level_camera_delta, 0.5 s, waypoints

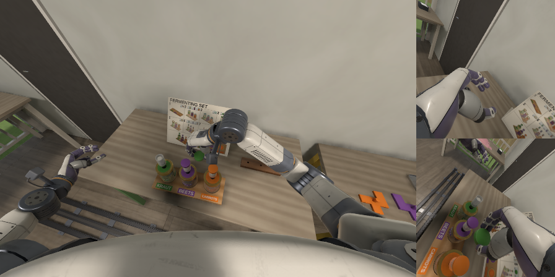R -37 466 284, -1 100 1, -92 -1 40, 36, tips 14 19 125, 24 69 125, 6 70 125, -10 43 56, -22 42 51. L -461 493 312, 56 34 75, 80 0 -60, 45, tips 15 -17 125, 23 -77 125, 6 -76 125, -10 -40 66, -22 -39 60. Base. Head 0 52. Camera 768, 0 79 62, 100 0 0

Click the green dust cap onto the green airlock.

R357459528500460501485t501514498i500495499m501494498r500499500l500500500 L500500500500500500501t500500500i500500500m500500500r500500501l500500500 B500500500
